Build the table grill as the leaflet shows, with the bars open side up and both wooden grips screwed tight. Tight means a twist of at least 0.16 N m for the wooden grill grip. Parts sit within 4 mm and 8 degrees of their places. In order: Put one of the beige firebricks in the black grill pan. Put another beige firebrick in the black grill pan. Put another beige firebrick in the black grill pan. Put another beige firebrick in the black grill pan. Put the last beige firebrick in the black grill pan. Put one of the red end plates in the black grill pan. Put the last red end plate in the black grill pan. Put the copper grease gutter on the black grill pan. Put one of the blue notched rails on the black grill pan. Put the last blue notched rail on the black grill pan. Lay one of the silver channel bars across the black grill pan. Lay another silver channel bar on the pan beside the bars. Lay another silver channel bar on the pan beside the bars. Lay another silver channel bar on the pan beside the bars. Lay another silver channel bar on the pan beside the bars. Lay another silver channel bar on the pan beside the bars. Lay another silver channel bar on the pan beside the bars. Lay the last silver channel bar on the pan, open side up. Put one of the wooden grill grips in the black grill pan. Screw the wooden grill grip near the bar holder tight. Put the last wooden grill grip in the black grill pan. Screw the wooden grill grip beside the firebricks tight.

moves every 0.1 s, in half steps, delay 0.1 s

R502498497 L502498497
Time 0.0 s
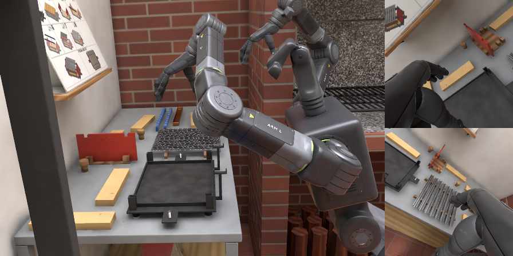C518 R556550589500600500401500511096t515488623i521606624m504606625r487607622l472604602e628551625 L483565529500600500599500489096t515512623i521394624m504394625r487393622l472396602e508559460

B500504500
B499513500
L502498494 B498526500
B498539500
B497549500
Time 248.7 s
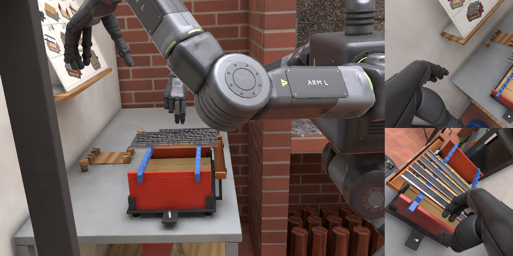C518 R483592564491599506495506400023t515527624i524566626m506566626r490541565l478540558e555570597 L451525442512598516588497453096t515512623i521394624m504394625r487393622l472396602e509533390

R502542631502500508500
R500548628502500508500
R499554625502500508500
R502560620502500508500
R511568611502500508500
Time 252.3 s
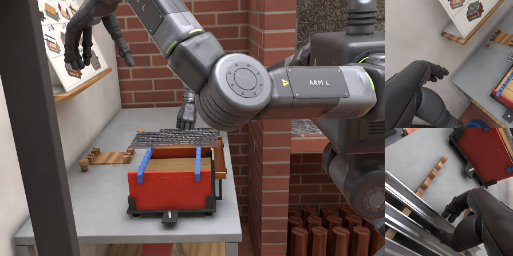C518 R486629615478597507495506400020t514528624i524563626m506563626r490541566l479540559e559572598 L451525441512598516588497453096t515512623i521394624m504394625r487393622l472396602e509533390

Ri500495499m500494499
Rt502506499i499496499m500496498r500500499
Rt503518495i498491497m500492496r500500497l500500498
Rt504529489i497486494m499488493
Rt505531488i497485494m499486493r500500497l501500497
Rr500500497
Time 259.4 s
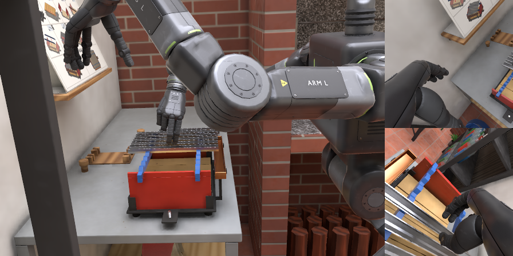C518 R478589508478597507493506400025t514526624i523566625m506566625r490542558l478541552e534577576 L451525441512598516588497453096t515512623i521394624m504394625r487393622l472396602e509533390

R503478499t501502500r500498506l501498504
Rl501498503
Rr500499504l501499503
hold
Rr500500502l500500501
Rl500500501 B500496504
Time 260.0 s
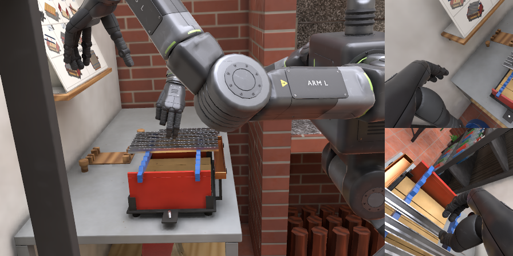C518 R478587508479597507493506400023t515528624i523566625m506566625r490540565l479539558e533576576 L451525441512598516588497453096t515512623i521394624m504394625r487393622l472396602e509533390

Rl500500501 B500485515
B499470530
B499459541
B500454545
B500457542
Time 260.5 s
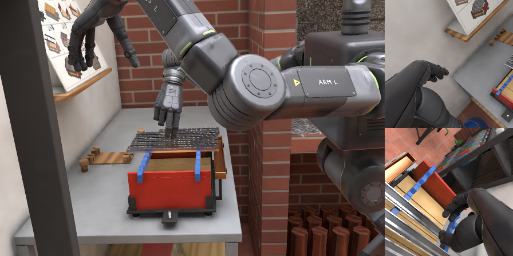C518 R476587510478597505503506400023t515528624i523566625m506566625r490540566l479539559e523576586 L455525441510598517593497462096t515512623i521394624m504394625r487393622l472396602e520533398

B499468532
B500483518
hold
hold
hold
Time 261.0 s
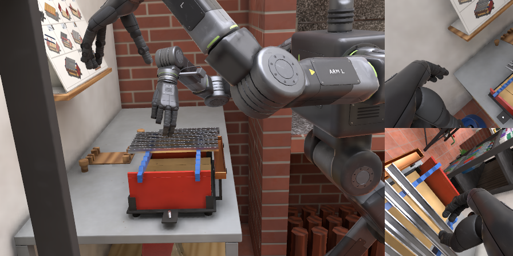C518 R473587512478597503511506401023t515528624i523566625m506566625r490540566l479539559e516576589 L458525442509598518595497470096t515512623i521394624m504394625r487393622l472396602e526533402

hold
hold
hold
hold
hold
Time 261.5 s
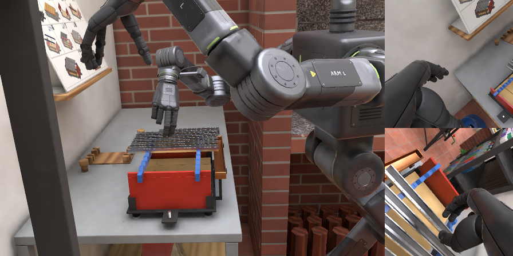C518 R474587513478597503511505401023t515528624i523566625m506566625r490540566l479539559e516576589 L459525443509598517595497470096t515512623i521394624m504394625r487393622l472396602e526533402

hold
hold
R502496504
R505492515500502496500
R506488532502504489500
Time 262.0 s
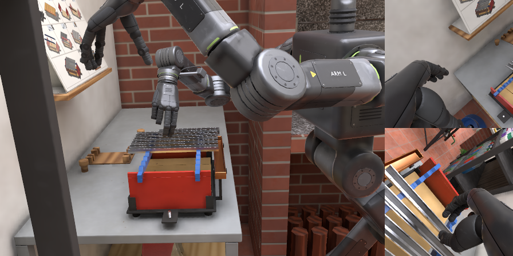C518 R474587513478598503511506401023t515528624i523566625m506566625r490540566l479539559e516576590 L459525442509598518595497470096t515512623i521394624m504394625r487393622l472396602e526533402

R508486559502508482500
R507486587501510477500
R508490611501512472500
R509494621501512472500
R509500629502510475500
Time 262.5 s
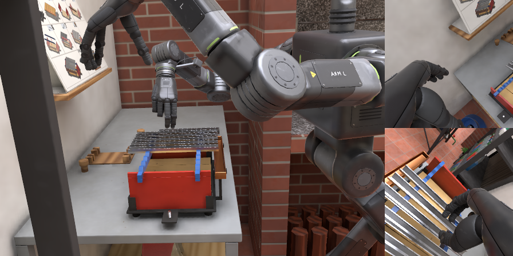C518 R475584529493600505505505400023t515528624i523566625m506566625r490540566l479539559e520573598 L459525442509598518595497470096t515512623i521394624m504394625r487393622l472396602e526533402

R509508629501510477500
R506520625500508481500
R505534619501506484500
R503548615
R501560612
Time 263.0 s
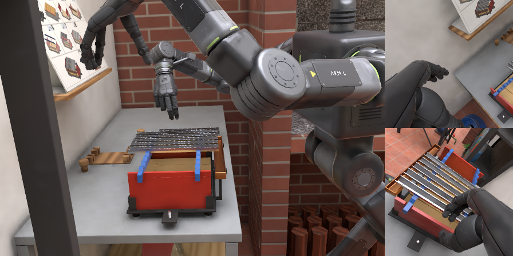C518 R477588560512599504499505400023t515528624i523566625m506566625r490540566l479539559e532570612 L459525442509598518595497470096t515512623i521394624m504394625r487393622l472396602e526533402

R500566609
R500568609
R500568609501500498500
R502568610
R505564608
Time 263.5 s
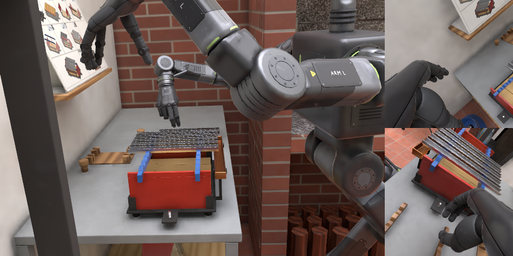C518 R477607591514599504498504400023t515528624i523566625m506566625r490540566l479539559e542570620 L459525442509598518595497470096t515512623i521394624m504394625r487393622l472396602e526533402

R511558606503502499500
R524550605502502497500
R535540595502502494500
R539532577501502491500
R535526557501504491500
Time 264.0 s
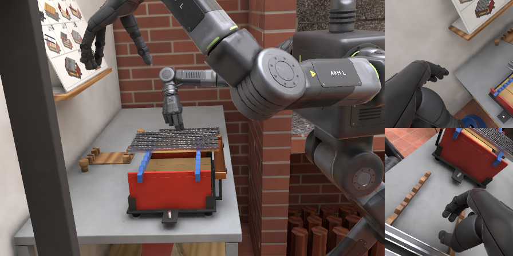C518 R482620617518598504497505400023t515528624i523566625m506566625r490540566l479539559e544569621 L459525443509598517595497470096t515512623i521394624m504394625r487393622l472396602e526533402

R524520534
R512514515
R506506502
hold
hold
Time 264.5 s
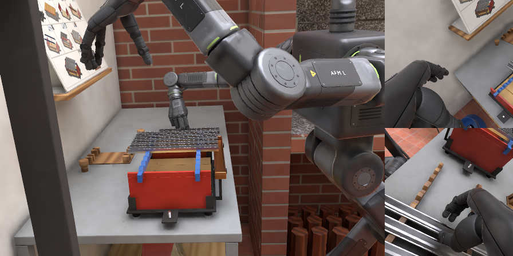C518 R486625623521598504495505400023t515528624i523566625m506566625r490540566l479539559e544570621 L459525442509598518595497470096t515512623i521394624m504394625r487393622l472396602e526533402

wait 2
R501498498
R501500498
R503504499
R504512500
R506522499
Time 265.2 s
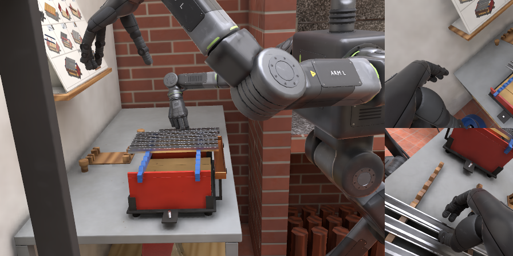C518 R486626624521598504495505400023t515528624i523566625m506566625r490540566l479539559e544570621 L459525442509598518595497470096t515512623i521394624m504394625r487393622l472396602e526533402

R504524498
R504520498
R504518498t500499501
hold
hold
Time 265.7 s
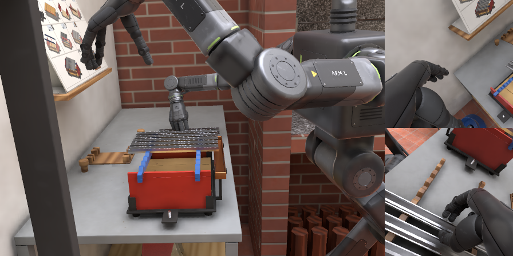C518 R486629624520598504495506400023t516528624i523566625m506566625r490540566l479539559e544571620 L459525442509598518595497470096t515512623i521394624m504394625r487393622l472396602e526533402

Rt499498501
hold
Ri500497500m500497500
Rt499499500i500495500m500495500
Ri500495500m500495500
Ri500495500m500495500
Ri500495500m500494500
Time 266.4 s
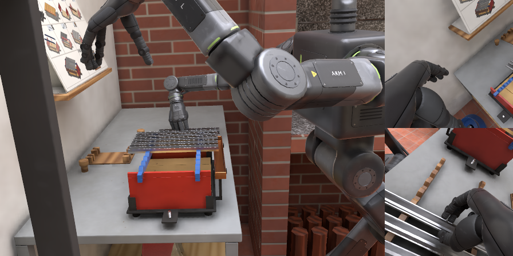C518 R486629624520598505495506400018t516528624i524562626m506562626r490540566l479539559e544571620 L459525442509598518595497470096t515512623i521394624m504394625r487393622l472396602e525533402

Rt499504499i500497499m500497498
Rt500516496i499493497m499493496r500500498l500501498
Rt501527491i498488495m499488494r500500497l501500497
Rt502530489i497486495m499486494l501501497
Rr500500497l501501498
Rm499486493r500500497l500500498
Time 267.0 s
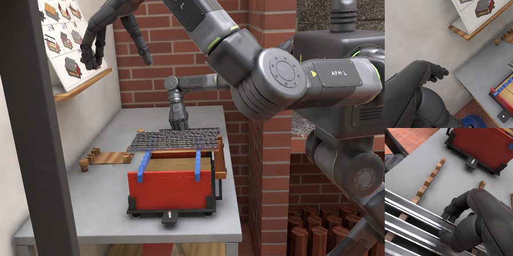C518 R486629624521598505495506400016t516529624i523560625m506560625r490540563l479539556e544571620 L459525442509598518595497470096t515512623i521394624m504394625r487393622l472396602e525533402

Ri498486494l500500498
Rr500500497l500500498
hold
Rr500501497l500501498
hold
R504506498
R504500498r499501498l500501499
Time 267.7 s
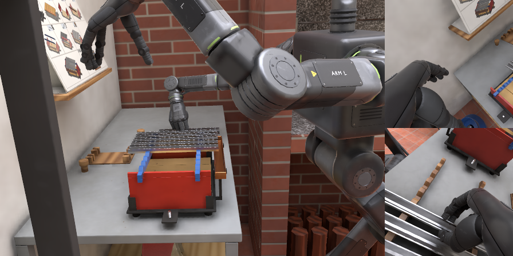C518 R486629624520598504495505400016t516529624i523560625m506560625r491541558l479541552e544571620 L459525442509598518595497470096t515512623i521394624m504394625r487393622l472396602e525533402

R502484497
R497464493
R486440481
R472420466e484476499
R464416444e477478495
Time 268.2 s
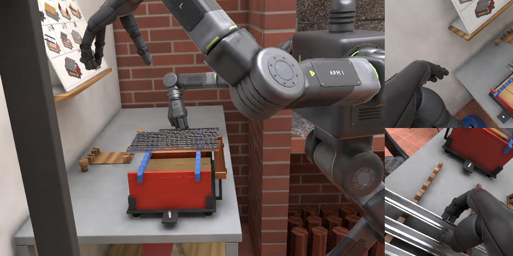C518 R485623622521598504495505400016t516529624i523560625m506560625r490542556l478542551e544570621 L458525443509598517595497470096t515512623i521394624m504394625r487393622l472396602e526533402

R461418423
R464428404
R472436388e478498486
R480442378e480492490
R486446373500500500500
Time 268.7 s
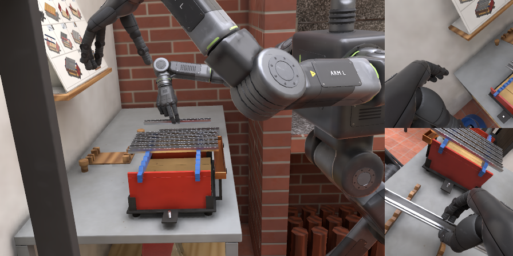C518 R475604600521598504496505400016t516529624i523560625m506560625r490542556l478542551e537566618 L458525442509598518595497470096t515512623i521394624m504394625r487393622l472396602e526533402

R487448371
R487450374
R487452374
R491456371
R498462369
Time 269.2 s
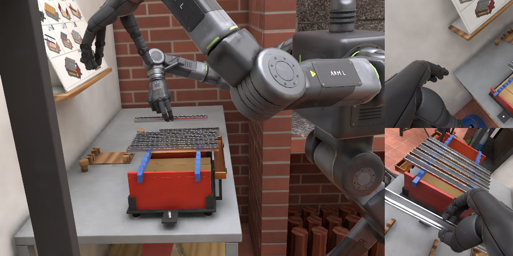C518 R472593572521598505496506400016t516529624i523560625m506560625r490542556l478542551e530568612 L459525442509598517595497470096t515512623i521394624m504394625r487393622l472396602e526533402

R503468367
R505474364
R507478365
R509482366e458502436
R513488366
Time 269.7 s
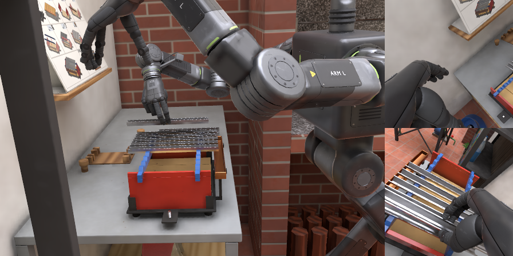C518 R472586536521598505496506400016t516529624i523560625m506560625r490542556l478542551e516570594 L459525442509598517595497470096t515512623i521394624m504394625r487393622l472396602e526533402

R517496369
R521508374499500502500
R519518387
R517526414
R514528445
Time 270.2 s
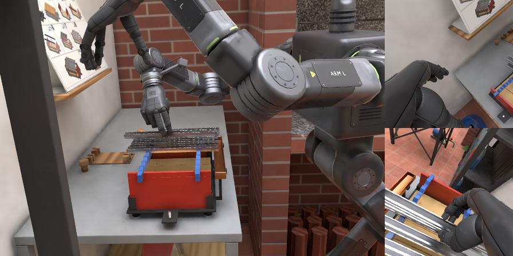C518 R475588505521598505496506400016t516529624i523560625m506560625r490542556l478542551e510573578 L459525442509598518595497470096t515512623i521394624m504394625r487393622l472396602e526533402

R508522472
R504514490
hold
hold
hold
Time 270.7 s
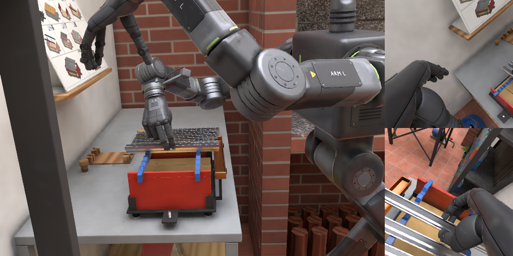C518 R476593499521598504496505400016t516529624i523560625m506560625r490542556l478542551e510575576 L459525442509598518595497470096t515512623i521394624m504394625r487393622l472396602e526533402

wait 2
R503502502502500501500
R503508502
R501514503503498499500
R501518503503498499500
R502516501502498501500
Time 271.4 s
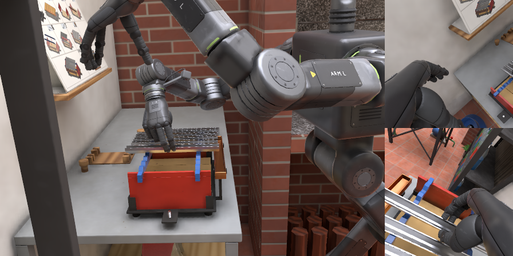C518 R476595500521598505496506400016t516529624i523560625m506560625r490542556l478542551e510575576 L459525442509598518595497470096t515512623i521394624m504394625r487393622l472396602e526533402

R503510499
R502504501
hold
hold
hold
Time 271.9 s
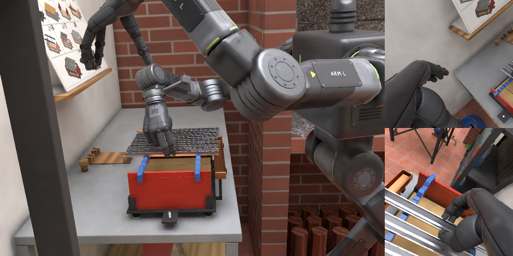C518 R476598500520598506497507400016t516529624i523560625m506560625r490542556l478542551e511577576 L459525442509598518595497470096t515512623i521394624m504394625r487393622l472396602e526533402

Rt501516495i499493498m500493497
R503496499t500499500i500499500m500499500
Ri500501500m500501500
R504494498t500499500i500501500m500501500
R503488499t500499500i500502500m500502500
R505480503i500502500
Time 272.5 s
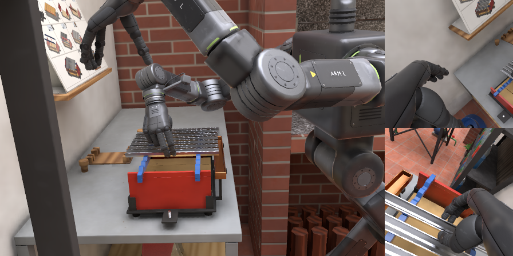C518 R476597500520598506497507400021t516526624i523562625m507562626r490542556l478542551e511576576 L459525442509598518595497470096t515512623i521394624m504394625r487393622l472396602e526533402

R515466514t500499500
R526452526t500501500i500502500m500503500r500499502l500499503
R541438544i500502500r500499506
R550432563r500499505l501497504
R547444584t499501500l501499504
